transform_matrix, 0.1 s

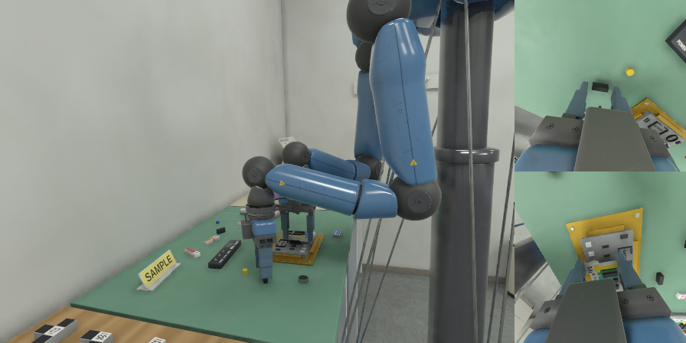R 280 68 854, 0 0 -100, 100 0 0, 59. L 326 238 833, 0 0 -100, 48 -88 0, 45. Base. Camera 95 885 1161, 34 -93 -15, -94 -33 -5
right matrix: -0.002 1.000 0.003 0.280 1.000 0.002 -0.001 0.068 -0.001 0.003 -1.000 0.854; gripper: 0.059
left matrix: 0.876 0.483 -0.001 0.326 0.483 -0.876 -0.002 0.238 -0.002 0.001 -1.000 0.833; gripper: 0.045
base: 0.000 0.000 0.000

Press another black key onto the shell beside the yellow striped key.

right matrix: -0.001 1.000 0.003 0.280 1.000 0.001 -0.001 0.066 -0.001 0.003 -1.000 0.847; gripper: 0.050
left matrix: 0.876 0.483 -0.002 0.326 0.483 -0.876 -0.002 0.237 -0.003 0.001 -1.000 0.829
